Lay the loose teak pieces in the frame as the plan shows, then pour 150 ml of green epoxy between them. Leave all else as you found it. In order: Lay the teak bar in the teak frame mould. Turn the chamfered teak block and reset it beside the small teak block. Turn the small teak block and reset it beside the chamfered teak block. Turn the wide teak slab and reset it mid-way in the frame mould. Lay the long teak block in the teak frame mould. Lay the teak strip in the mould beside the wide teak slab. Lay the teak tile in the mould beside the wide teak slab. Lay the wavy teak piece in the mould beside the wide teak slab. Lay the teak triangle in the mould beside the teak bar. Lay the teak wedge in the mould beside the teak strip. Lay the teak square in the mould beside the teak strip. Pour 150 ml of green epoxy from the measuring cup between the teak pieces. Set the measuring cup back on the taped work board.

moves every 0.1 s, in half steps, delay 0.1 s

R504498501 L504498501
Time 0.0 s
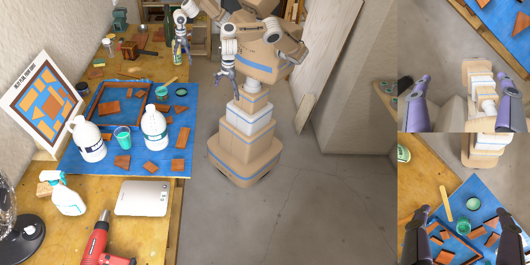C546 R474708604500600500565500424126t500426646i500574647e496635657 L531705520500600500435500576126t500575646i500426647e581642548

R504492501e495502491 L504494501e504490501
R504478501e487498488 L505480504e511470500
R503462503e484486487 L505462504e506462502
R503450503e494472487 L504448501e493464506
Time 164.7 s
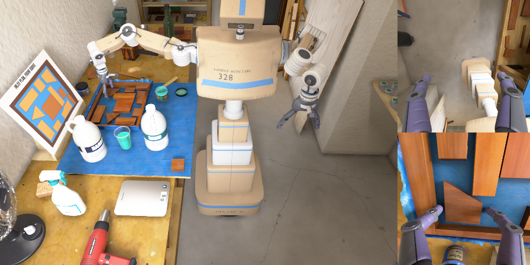C546 R361750585501599513494513401085t500450646i500552647e410660581 L594688440500600500400500503126t500575646i500426647e606626496

R505490504520500499500
R505494515e497492486
R504496521
R505496519
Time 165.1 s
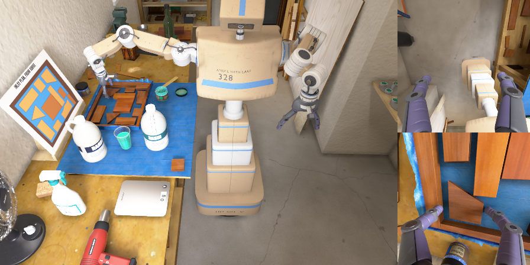C546 R361748587501597525495525403082t500451646i500550647e409658578 L594688440500600500400500503126t500575646i500426647e606626496

R504496512
R501496507
R502486501
R503476499498500499500
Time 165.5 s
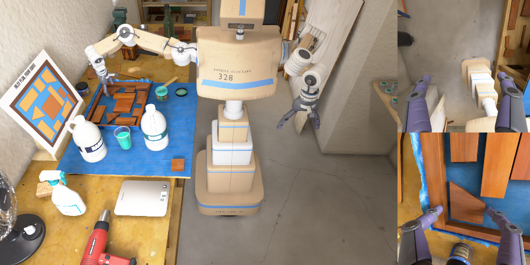C546 R361748589501597524495524403082t500451646i500550647e410658578 L594688440500600500400500503126t500575646i500426647e606626496

R504470501487500501500
R504470506476500501500
R503470508471500501500
R501474507473500502500
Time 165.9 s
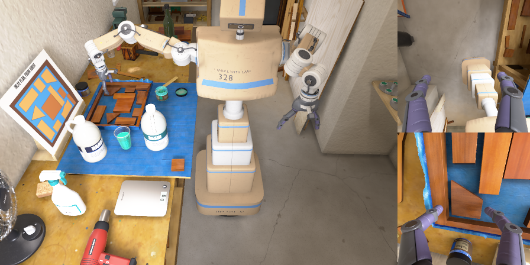C546 R361742589501599513495513401082t500451646i500549647e413654584 L594688440500600500400500503126t500575646i500426647e606626496

R502480505480500503500
R503486503487500499500
R504490501494500500500
hold
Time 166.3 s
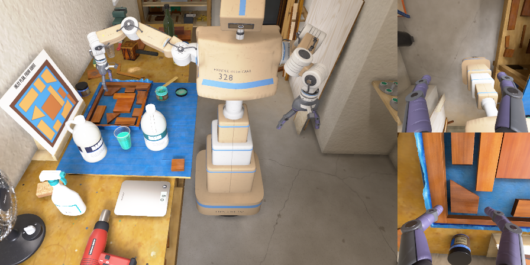C546 R361739589500600500494500400082t500451646i500549647e414653587 L594688440500600500400500503126t500575646i500426647e606626496

hold
hold
R519484486t500504500i500496500
R535470467
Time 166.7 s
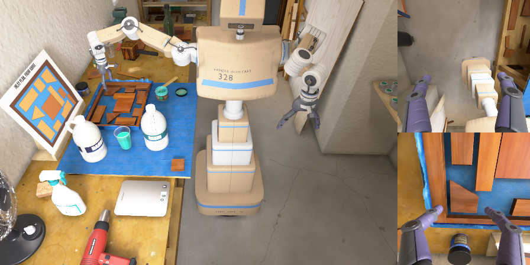C546 R361739589500600500494500400082t500451646i500549647e416652588 L594688440500600500400500503126t500575646i500426647e606626496

R552464450t500499500i500499500e530462527
R566468438t500503500i500493500e531462525
R573478432t500501500i500499500e529466520
R574490428t500504500i500492500e522478515
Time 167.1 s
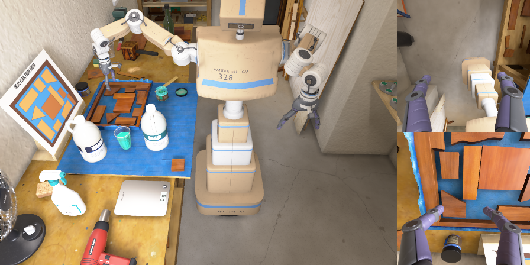C546 R372732577499600501494501400073t500454646i500544647e423644594 L595688440500600500400500503126t500575646i500426647e606626496

R574498428t500499500i500502500
R572502428t500499500i500502500
R562504441t500499500
R548504457
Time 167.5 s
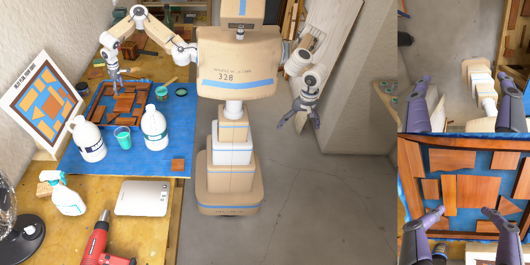C546 R387732562499600501495501400073t500454646i500544647e424643596 L594688440500600500400500503126t500575646i500426647e606626496

R530504473
R516502487
R508500497
hold
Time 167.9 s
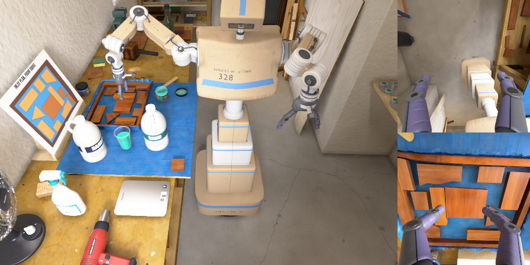C546 R392734556499600500494500400074t500454646i500545647e424644596 L594688440500600500400500503126t500575646i500426647e606626496

hold
hold
B502500500
B509500500
B518500501
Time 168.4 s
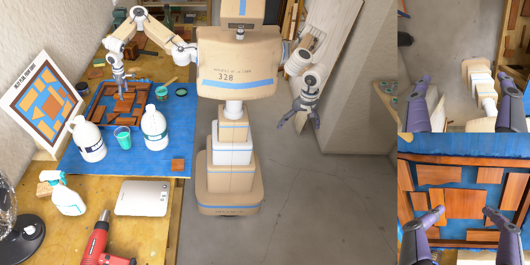C546 R392734556500600500494500400074t500454646i500545647e424644594 L594688440500600500400500503126t500575646i500426647e606626494

B527499501
B535499501
B540499501
B543499501
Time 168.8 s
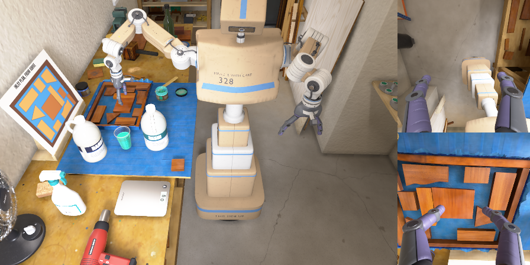C546 R392734543500600500495500400074t500454646i500545647e423644580 L594688427500600500400500502126t500575646i500426647e605626481

B545499501
R503496503 B545500501
B541500501
B535499501
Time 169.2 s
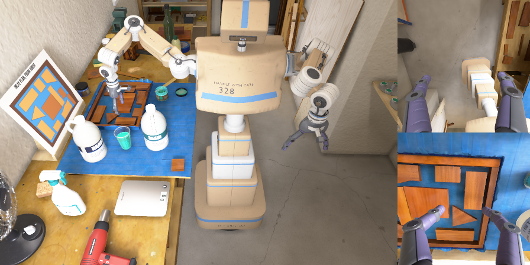C546 R391734523500600500495500400074t500454646i500545647e422644561 L594688408500600500400500502126t500575646i500426647e605626462

B527499501
B518500501
B509500500
hold
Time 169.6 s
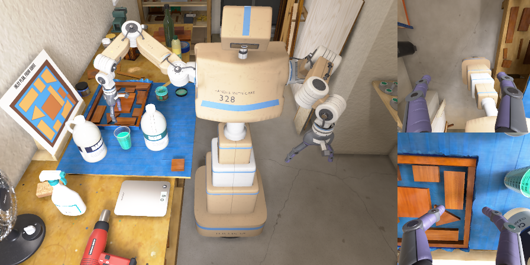C546 R391734513500600500495500400074t500454646i500545647e422644553 L594688398500600500400500502126t500575646i500426647e605626454

hold
hold
hold
hold
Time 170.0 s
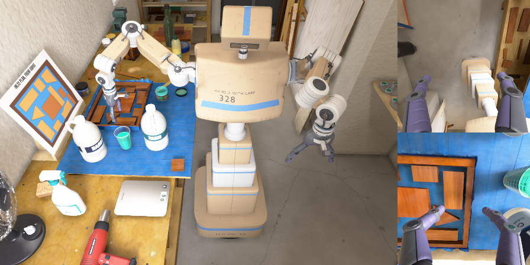C546 R391733513500600500495500400074t500454646i500545647e422644553 L594688399500600500400500502126t500575646i500426647e604626454

hold
hold
R502490490e495488485
R502484475e492478471
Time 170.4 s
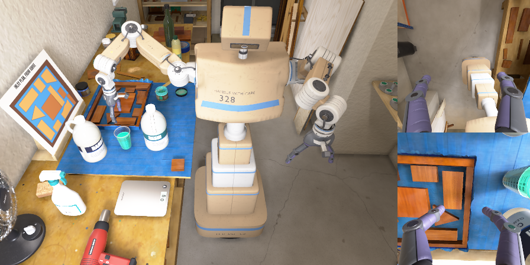C546 R391733513500600500495500400074t500454646i500545647e422643552 L594688398500600500400500502126t500575646i500426647e605626454

R500480461e486482464
R499476454
R500474452
R500474452e486486460
